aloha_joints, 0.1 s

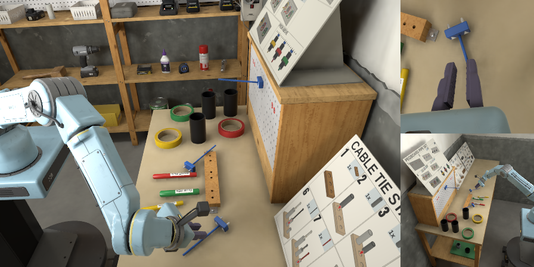R joints 29 65 -20 69 59 76 43, 679 -322 42, 61 43 -66, 52 -85 -8, 16. Torso joints 497. Camera 705 -761 643, -2 82 -57, 100 -1 -5
[0.507, 1.126, -0.347, 1.210, 1.027, 1.319, 0.758, 0.22, 0.497]

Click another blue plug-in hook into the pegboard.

[0.558, 1.157, -0.284, 1.160, 0.986, 1.379, 0.599, 0.22, 0.497]
